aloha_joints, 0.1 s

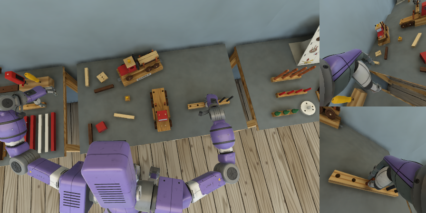R joints 76 62 -50 87 59 -54 21, 602 -375 63, 6 0 -100, 100 3 6, 5, tips 15 36 125, 24 53 126, 7 58 125, -10 40 66. L joints 51 78 9 80 95 -91 -35, 443 520 237, 0 0 -100, -88 48 0, 67, tips 15 -6 125, 24 -88 126, 6 -88 125, -10 -40 66. Torso joints 426. Base. Camera 253 -126 1181, 24 4 -97, 15 -99 0
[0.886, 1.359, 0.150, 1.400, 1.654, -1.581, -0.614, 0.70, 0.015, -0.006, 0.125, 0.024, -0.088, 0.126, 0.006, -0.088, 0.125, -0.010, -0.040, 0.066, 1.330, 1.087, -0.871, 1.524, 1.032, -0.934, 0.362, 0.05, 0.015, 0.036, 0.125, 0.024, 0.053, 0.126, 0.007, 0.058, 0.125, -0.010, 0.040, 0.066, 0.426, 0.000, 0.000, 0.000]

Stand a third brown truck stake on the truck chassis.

[0.885, 1.359, 0.151, 1.400, 1.654, -1.581, -0.614, 0.71, 0.015, -0.006, 0.125, 0.024, -0.088, 0.126, 0.006, -0.087, 0.125, -0.010, -0.040, 0.065, 1.331, 1.087, -0.871, 1.525, 1.032, -0.936, 0.363, 0.00, 0.016, 0.048, 0.120, 0.023, 0.051, 0.124, 0.006, 0.053, 0.123, -0.010, 0.040, 0.063, 0.426, 0.000, 0.000, 0.000]
